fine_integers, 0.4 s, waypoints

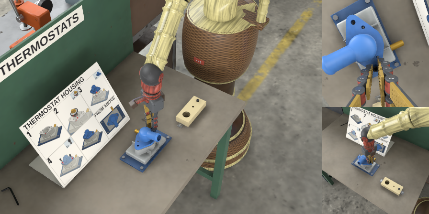R 735 114 103, 1 0 -100, -37 -93 0, 10. Camera 1595 789 1405, -54 -40 -74, -59 81 -1
73548,11363,10344,-30837,5986,-98,994

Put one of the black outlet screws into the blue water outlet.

73556,11337,10242,-25005,19051,2,0
